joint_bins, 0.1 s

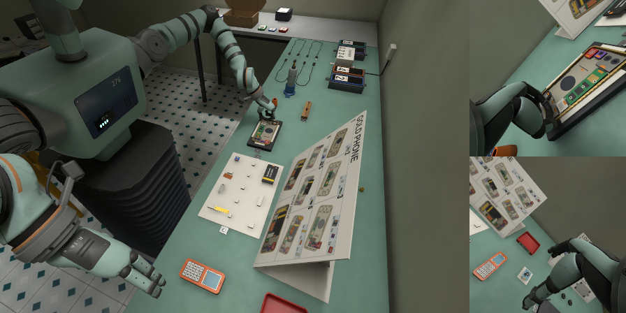R joints 144 108 -124 130 -119 73 -149, 437 -324 267, 0 0 -100, 100 0 0, 81, tips 13 -10 103, 18 89 104, 3 90 105. L joints 40 95 -62 118 49 -43 83, 450 404 16, 0 0 -100, -100 -9 0, 0, tips 15 -34 90, 17 -42 91, 6 -36 58. Torso joints 218. Base. Camera 627 -355 629, -27 62 -74, 93 38 -2

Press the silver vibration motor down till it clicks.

128 128 128 128 128 128 128 255 128 128 128 128 128 128 128 128 128 128 129 128 129 129 128 128 1 128 128 128 128 128 128 128 128 128 128 128 128 128
